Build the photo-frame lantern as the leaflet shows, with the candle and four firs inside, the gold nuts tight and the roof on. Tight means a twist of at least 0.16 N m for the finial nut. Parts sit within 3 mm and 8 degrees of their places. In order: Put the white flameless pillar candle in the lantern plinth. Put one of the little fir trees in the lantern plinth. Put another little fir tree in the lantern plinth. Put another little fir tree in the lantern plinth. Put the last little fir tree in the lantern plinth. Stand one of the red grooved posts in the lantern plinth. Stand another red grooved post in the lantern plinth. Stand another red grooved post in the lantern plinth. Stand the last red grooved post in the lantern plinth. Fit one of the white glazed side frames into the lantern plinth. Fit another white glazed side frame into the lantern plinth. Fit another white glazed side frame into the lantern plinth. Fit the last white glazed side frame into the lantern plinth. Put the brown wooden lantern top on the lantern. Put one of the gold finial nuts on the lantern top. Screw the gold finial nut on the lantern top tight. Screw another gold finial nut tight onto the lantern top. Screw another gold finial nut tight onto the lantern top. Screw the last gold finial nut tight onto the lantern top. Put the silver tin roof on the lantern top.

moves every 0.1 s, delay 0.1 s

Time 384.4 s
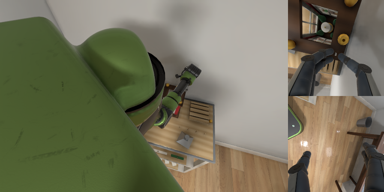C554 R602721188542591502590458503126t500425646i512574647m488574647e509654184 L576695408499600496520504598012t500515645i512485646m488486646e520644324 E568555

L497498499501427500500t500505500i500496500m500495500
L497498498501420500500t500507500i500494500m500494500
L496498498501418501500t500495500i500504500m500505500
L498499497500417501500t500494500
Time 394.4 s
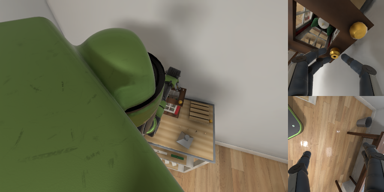C554 R602721188542591502590457503126t500425646i512574647m488574647e509654185 L565695412536593503486502599033t500523644i512468646m488478645e507651317 E568555

L499495498495490519500t500503501
L499496497495490519500
L499495497496491516500
L499496498497494510500
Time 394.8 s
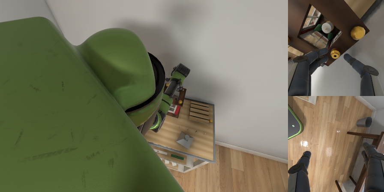C554 R602721188542591502590458503126t500425646i512574647m488574647e509654184 L564694412517599501475504597039t500529645i512471646m488472646e513648321 E568555

hold
hold
hold
hold
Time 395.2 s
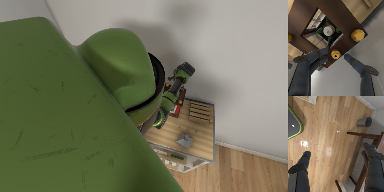C554 R602721188542591502590458503126t500425646i512574647m488574647e509654184 L564694411508600499470504595040t500529645i512472646m488472646e516646324 E568555

L500502500
L500505500
L500507500
L499507499
L499505499
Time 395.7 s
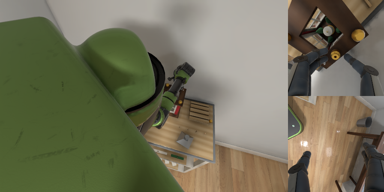C554 R602721188542591502590458503126t500425646i512574647m488574647e509654184 L564695412508600499470504595040t500529645i512472646m488472646e516646324 E568555

hold
hold
Lt500496500i500503500m500504500
Lt500495500i500504500
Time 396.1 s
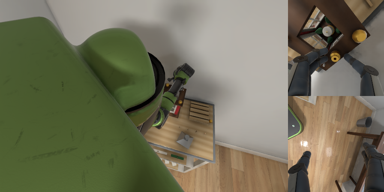C554 R602721188542591502590458503126t500425646i512574647m488574647e509654184 L564697412508600499470504595040t500529645i512472646m488472646e516646324 E568555

Lt500495500m500504500
Lt500495500i500504500m500504500
Lt500495500i500504500m500504500
Lt500495500m500504500
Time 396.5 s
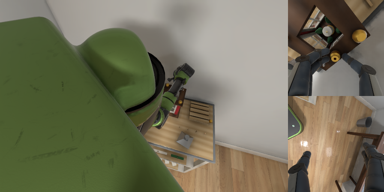C554 R602721188542591502590458503126t500425646i512574647m488574647e509654184 L564697412508600499470504595029t500523645i512476646m488477646e516646324 E568555

Lt500495500i500504500m500504500
Lt500495500i500504500m500504500
Lt500495500m500504500
Lt500501500i500504500m500499500
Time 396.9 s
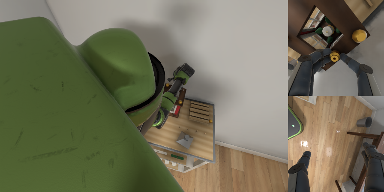C554 R602721188542591502590458503126t500425646i512574647m488574647e509654184 L564697412508600499470504595020t500518646i512480646m488481647e516646324 E568555

Lt500498499i500501500m500501500
Lt500493497i500504499m500505498
Lt500487495i500506498m500509497
Lt500490497m500507498
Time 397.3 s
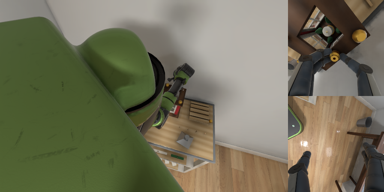C554 R602721188542591502590458503126t500425646i512574647m488574647e509654184 L564697412508600499470504595018t500516645i512481646m488481646e516646324 E568555

Lt500492497m500507498
Li500507498m500508498
Lt500492497
L499494499500499500500
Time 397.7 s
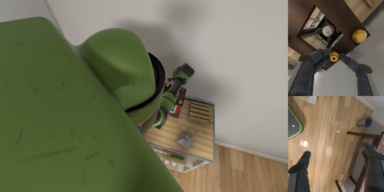C554 R602721188542591502590458503126t500425646i512574647m488574647e509654184 L564697412508600499470504595017t500515645i512481646m488481646e516646324 E568555

L499486499500498500500
L497480498497489498500t500491497i500508497m500509497
L494479495493476496500
L490480491490464493500
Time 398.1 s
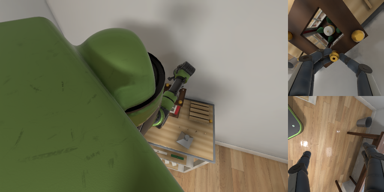C554 R602721188542591502590458503126t500425646i512574647m488574647e509654184 L563693412509600498465505593017t500515645i512481646m488481647e517645325 E568555

L485482486488457490500
L480483481489454488500t500489496i500509497m500510497
L475485477489453486500
L472486474491454484500
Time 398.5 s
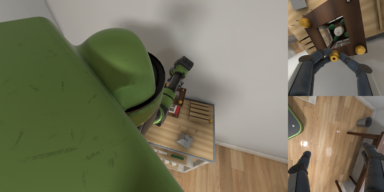C554 R602721188542591502590458503126t500425646i512574647m488574647e509654184 L559688407522597493429521567016t500515645i512482646m488482646e516645327 E568555

L470488472492454482500
L469490471495455480500
L468493470496455479500
L468496469497455478500
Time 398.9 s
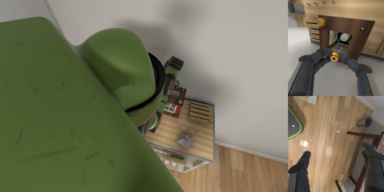C554 R602721188542591502590458503126t500425646i512574647m488574647e509654184 L551684400543590503412541524016t500515645i512482646m488482646e508649320 E568555

L467498469497455478500
L467501469495455478500
L466504469494455479500
L465509470491456479500
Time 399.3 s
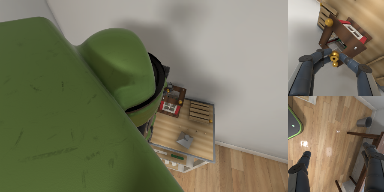C554 R602721188542591502590458503126t500425646i512574647m488574647e509654185 L541683391556579525423561481016t500515645i512482646m488482646e498655305 E568555

L465513470489457478500
L465517471487457478500
L466520471485458477500
L467524471484459476500
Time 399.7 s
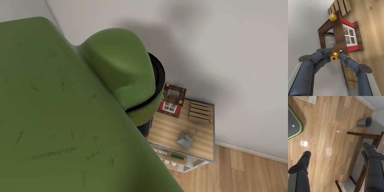C554 R603721188542591502590458503126t500425646i512574647m488574647e509654185 L531687383557569543457571444016t500515645i512482646m488482646e492657288 E568555

L468528472483460475500
L469532473484461473500
L470537473486461472500
L472542473490461471500
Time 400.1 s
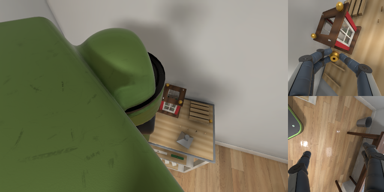C554 R603721188542591502590458503126t500425646i512574647m488574647e509654185 L521696375554563556506564423016t500515645i512482646m488482646e492656273 E568555

L473547474494461470500
L474552475499461470500
L476557476503461470500
L479560479506462473500
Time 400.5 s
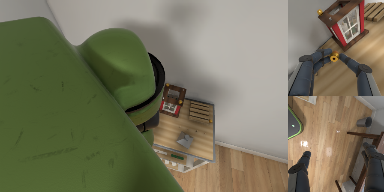C554 R603721188542591502590457503126t500425646i512574647m488574647e509654185 L512711367546551573556548432016t500515645i512482646m488482646e499652260 E568555

L483559482509464476500
L487554486510469481500
L492548489510473486500
L495539493508479490500
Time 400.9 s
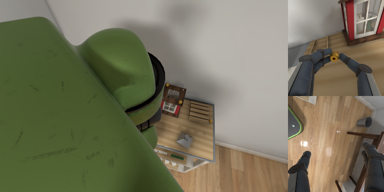C554 R602721188542591502590458503126t500425646i512574647m488574647e509654185 L507728363526533591587533463016t500515645i512482646m488482646e506651257 E568555

L497530496506484493500
L497520498504489496500
hold
L499505499501497499500
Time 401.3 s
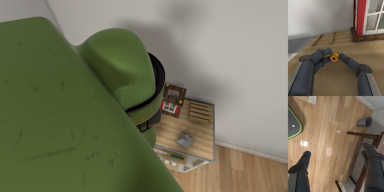C554 R603721188542591502590458503126t500425646i512574647m488574647e509654185 L506737361512525596594528481016t500515645i512482646m488482646e503652260 E568555

hold
hold
hold
L500504500
L500508500
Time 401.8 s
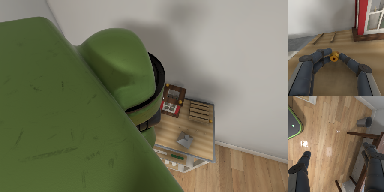C554 R603721188542591502590458503126t500425646i512574647m488574647e509654185 L505738361510524596595528483016t500515645i512482646m488482646e502652261 E568555

L500510500
L500509500
L499506500
L499503500t500492497i500507497m500508497
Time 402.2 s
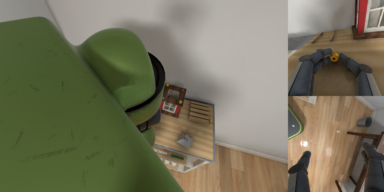C554 R603721188542591502590458503126t500425646i512574647m488574647e509654185 L506741361510524596595528483016t500515645i512482646m488482646e501653263 E568555

Lt500497499i500502499m500503499
Lt500501500i500499500m500499500
Lt500502500i500498500m500498500
Lt500503500i500497500m500497500
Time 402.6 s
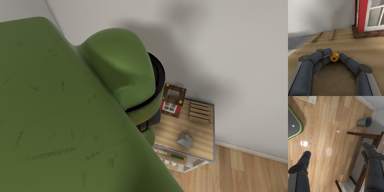C554 R603721188542591502590458503126t500425646i512574647m488574647e509654185 L505742361510524596594528483018t500516645i512481646m488481647e501653264 E568555

Li500497500m500497500
L500499500t500502500i500498500
Lt500503500i500500501m500499500
Lt500506500i500498500m500497500
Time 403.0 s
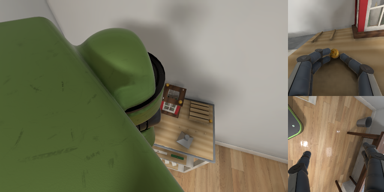C554 R603721188542591502590458503126t500425646i512574647m488574647e509654185 L505742361510524596594528483024t500519645i512478646m488478647e501653264 E568555

L499499500t500508500i500495500m500495500
L499498500t500505500i500497500m500497500
Lt500506500i500494500m500495500
L500497500
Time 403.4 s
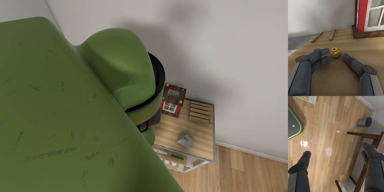C554 R603721188542591502590458503126t500425646i512574647m488574647e509654185 L505741361510524596594528483034t500526645i512475646m488474647e501653263 E568555

hold
hold
hold
hold
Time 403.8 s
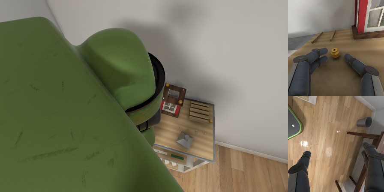C554 R603721188542591502590458503126t500425646i512574647m488574647e509654185 L506741361510524596595528483042t500530645i512471646m488471647e501653263 E568555

L499500500
hold
L499495500
L499487500
L500481500496500500500
L500479500490501501500
L500482502483501501500i500501500
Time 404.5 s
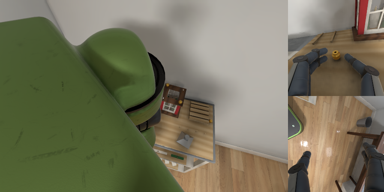C554 R603721188542591502590458503126t500425646i512574647m488574647e509654185 L505738361510525596594528483042t500530645i512471646m488471647e503652260 E568555

L500487504476502502500
L500492506471502502500
L499496507468502503500
L499498508465502504500m500501500
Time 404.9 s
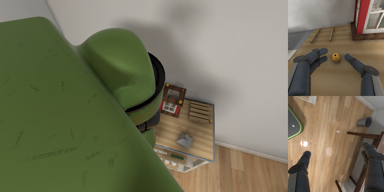C554 R602721188542591502590458503126t500425646i512574647m488574647e509654185 L506734362512546588594525475041t500530645i512471646m488471647e502650254 E568555

L499499509461502506500
L499499510458502508500
L499500509456502509500
L500501510455502511500t500499500
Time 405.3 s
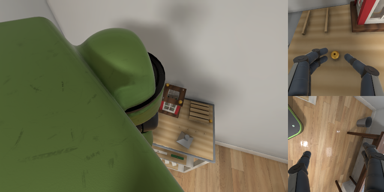C554 R603721188542591502590458503126t500425646i512574647m488574647e509654185 L506734364511577563592517463041t500530645i512472646m488472647e497652259 E568555

L500502511454502512500
L501504511455502514500
L501505510455502514500
L501505508463502512500
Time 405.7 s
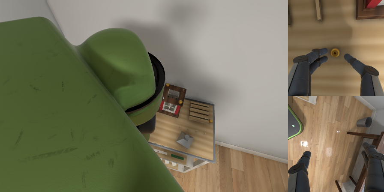C554 R603721188542591502590458503126t500425646i512574647m488574647e509654185 L506735366501598521589509455040t500529645i512472646m488472647e492656280 E568555

L501502505476502508500
L500500501488501504500
hold
hold
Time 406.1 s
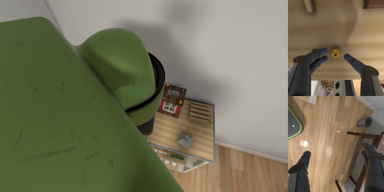C554 R603721187542591502590458503126t500425646i512574647m488574647e509654184 L506737367490599489587504451040t500529645i512472646m488472647e492656299 E568555

L500499498
L500500499
L500505499
L501509499
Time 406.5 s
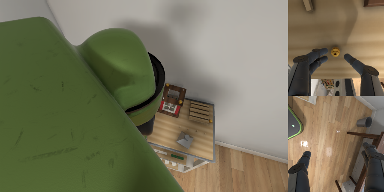C554 R603721188542591502590458503126t500425646i512574647m488574647e509654185 L506737368490599488587503451040t500529645i512472646m488472647e492656301 E568555

L501511499
L501510499
hold
hold
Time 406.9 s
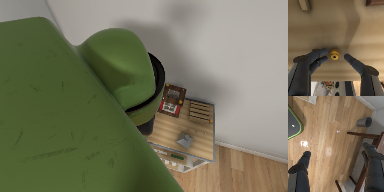C554 R603721188542591502590458503126t500425646i512574647m488574647e509654184 L507740367490599488587503452040t500529645i512472646m488472647e492656301 E568555

hold
Lt500496500i500504500m500504500
Lm500505500
Lt500496500i500504500m500505500
Lt500496500i500504500m500505500
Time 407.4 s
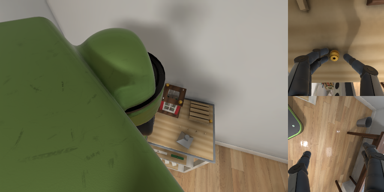C554 R603721188542591502590458503126t500425646i512574647m488574647e509654185 L507741367490599488587503451035t500526645i512474646m488474647e492656301 E568555

Lt500496500i500504500m500505500
Lt500496500i500504500m500505500
Lt500496500i500504500m500505500
Lt500496500i500504500m500505500
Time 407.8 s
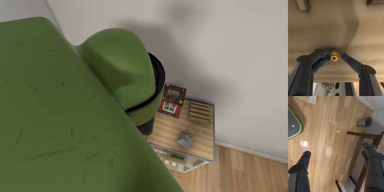C554 R603721188542591502590458503126t500425646i512574647m488574647e509654185 L507741367490599488587503451026t500522645i512478646m488480647e492656301 E568555

Lt500496500i500504500m500505500
Lt500496500i500504500m500505500
Lt500499500i500501500m500502500
Lt500494498i500504499m500505498
Lt500489495i500508497m500509496
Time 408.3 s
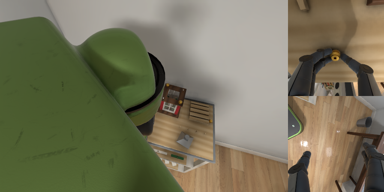C554 R603721188542591502590458503126t500425646i512574647m488574647e509654185 L507741367490599488587503451019t500519646i512482647m488484647e493656301 E568555

Lt500487495i500509497m500510496
Li500510496m500510496
Li500511496
hold
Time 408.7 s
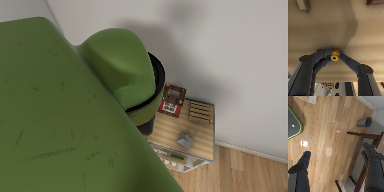C554 R603721188542591502590458503126t500425646i512574647m488574647e509654185 L507741367490599488587503451016t500517644i512482646m488485646e492656301 E568555

hold
hold
L500501500
hold
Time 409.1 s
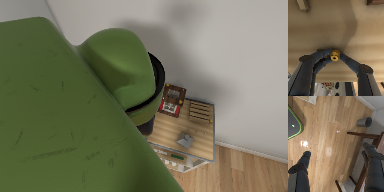C554 R603721188542591502590458503126t500425646i512574647m488574647e509654185 L507741367490599488587503451015t500517644i512482646m488486646e493656302 E568555

hold
Lm500507498
hold
hold
L500493500501500499500
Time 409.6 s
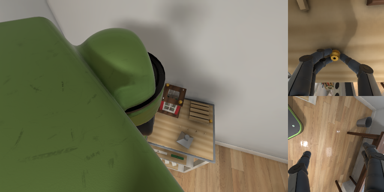C554 R603721188542591502590458503126t500425646i512574647m488574647e509654185 L507741367490599488587503452015t500517644i512482646m488487646e493656302 E568555

L499487501504500498500
L498483507515499494500
L497483513528499491500
L497486519538498488500
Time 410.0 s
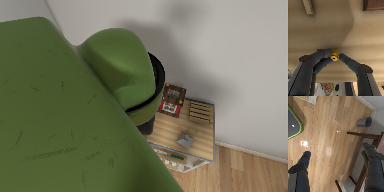C554 R603721188542591502590458503126t500425646i512574647m488574647e509654184 L507737368493600495588504452013t500515644i512482646m488488646e492656298 E568555

L496489524543498487500
L496493527545498488500i500512496
L496496529546498489500
L496499529546497490500
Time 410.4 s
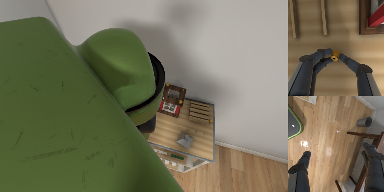C554 R603721188542591502590457503126t500425646i512574647m488574647e509654185 L506734378506592539590512458011t500514644i512483646m488489646e492657283 E568555

L496502529546497492500
L495504527544497493500t500492497i500506498m500506498
L495506526541497495500
L495507523537497497500
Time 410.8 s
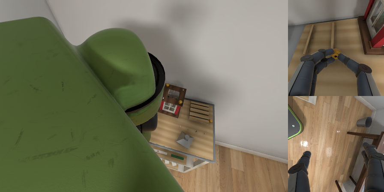C554 R603721188542591502590458503126t500425646i512574647m488574647e509654185 L506734388513562577592521468006t500512643i512486645m488491645e494656275 E568555

L496508521533497498500i500508497m500506498
L497510517530498498500
L497511512526498499500
L497508507519498499500
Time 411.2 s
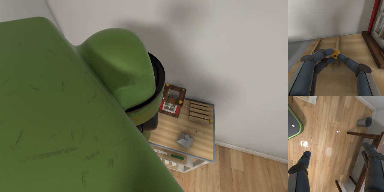C554 R603721188542591502590458503126t500425646i512574647m488574647e509654185 L505736395512531594594527479005t500511643i512486645m488491645e493657281 E568555

L498504503511499500500
hold
hold
hold
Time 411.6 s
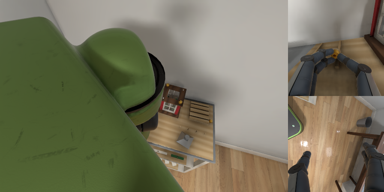C554 R603721188542591502590458503126t500425646i512574647m488574647e509654185 L505737396511518598594530484005t500511643i512486645m488491645e492657289 E568555

hold
L498500494500502502500
L497502490501504503500t500495498i500506498m500504498
L496503486501505504500t500495499
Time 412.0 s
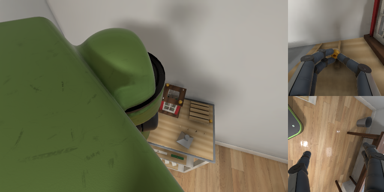C554 R603721188542591502590458503126t500425646i512574647m488574647e509654185 L504737396512518598594530483005t500511643i512486645m488492645e492657289 E568555

L496503486501505503500m500503499
L497503490t500495499i500505499
L498503495500502501500
L499503498
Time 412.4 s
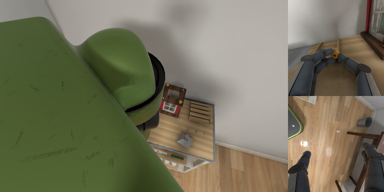C554 R603721188542591502590458503126t500425646i512574647m488574647e509654185 L504738392516518597592534479006t500512644i512486646m488491645e492657287 E568555

L499503500i500506498m500504499
hold
hold
hold
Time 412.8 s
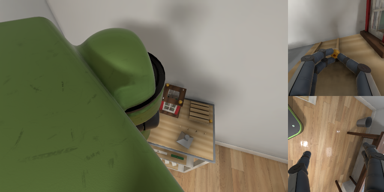C554 R603721188542591502590458503126t500425646i512574647m488574647e509654185 L503739392517518597591534478006t500512644i512486646m488491645e492657288 E568555

hold
L500500499m500503499
L500501499t500496499i500505499m500502499
Lt500497499i500504499
hold
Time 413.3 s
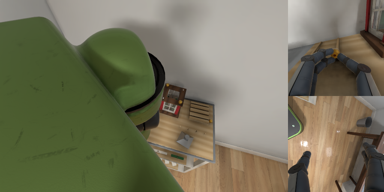C554 R603721188542591502590458503126t500425646i512574647m488574647e509654185 L503740392517518597591534478006t500512644i512485646m488491646e492657289 E568555

L500501500t500498499i500504499m500502499
hold
L500501500
Li500503499
hold
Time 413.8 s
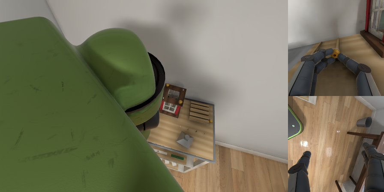C554 R603721188542591502590457503126t500425646i512574647m488574647e509654185 L504740392517518597592534478007t500512644i512485646m488491646e492657289 E568555

hold
Lt500499500i500502500m500501500
Lt500501500i500501500m500501500
Lt500502500i500498500m500498500
L500500500t500503500i500497500m500497500
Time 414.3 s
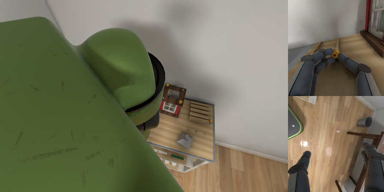C554 R603721188542591502590457503126t500425646i512574647m488574647e509654185 L504740392517518597592534478008t500513644i512485646m488490646e492657289 E568555

Lt500503500i500497500
hold
Li500499500m500496500
Lt500502500i500501500m500495500
